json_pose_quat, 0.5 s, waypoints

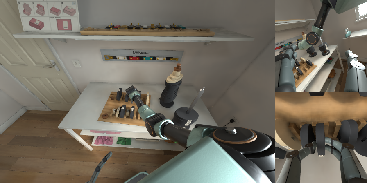R 717 -289 112, 46 -31 -83, 55 84 -1, 16, tips 0 -17 145, 12 15 146, -12 16 147. L 196 18 308, 15 -99 5, -90 -16 -40, 126, tips 0 75 145, 12 -74 147, -12 -74 147. Base. Head -26 43. Camera 128 -36 784, 66 -32 -68, -44 -90 0
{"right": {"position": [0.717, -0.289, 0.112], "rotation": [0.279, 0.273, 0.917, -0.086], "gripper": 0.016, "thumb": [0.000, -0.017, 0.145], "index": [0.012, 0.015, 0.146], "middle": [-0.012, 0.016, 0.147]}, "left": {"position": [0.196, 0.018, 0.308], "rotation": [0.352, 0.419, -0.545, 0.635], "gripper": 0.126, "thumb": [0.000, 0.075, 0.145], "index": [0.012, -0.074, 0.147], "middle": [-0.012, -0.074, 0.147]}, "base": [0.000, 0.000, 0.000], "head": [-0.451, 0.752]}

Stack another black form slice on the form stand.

{"right": {"position": [0.717, -0.289, 0.219], "rotation": [0.278, 0.285, 0.914, -0.076], "gripper": 0.001, "thumb": [0.000, 0.011, 0.130], "index": [0.012, -0.008, 0.136], "middle": [-0.012, -0.006, 0.137]}, "left": {"rotation": [0.352, 0.418, -0.545, 0.635]}}
